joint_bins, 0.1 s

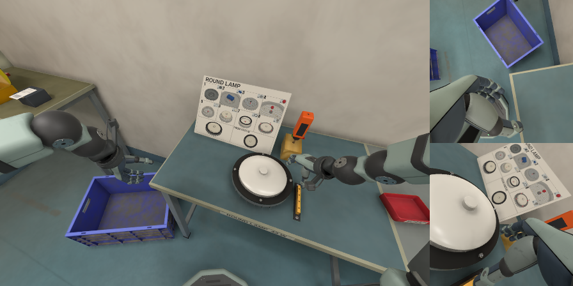R joints 156 26 -23 131 -17 13 -45, 438 -314 948, 5 2 -100, 98 17 6, 81, tips 13 -10 103, 18 85 105, 3 88 105, -10 88 103. L joints 130 54 61 118 69 -18 80, 457 203 1001, 28 -71 -65, 10 -65 75, 56, tips 13 -5 104, 17 -74 105, 3 -74 105, -11 -74 102. Torso joints 721. Base. Camera 134 -5 1455, 68 -5 -73, -7 -100 0

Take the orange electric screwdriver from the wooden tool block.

128 128 128 128 128 128 128 255 128 128 128 128 128 128 128 128 128 128 128 128 128 128 128 128 128 128 128 176 128 128 128 128 128 128 128 128 128 128 128 128 128 128 128 128
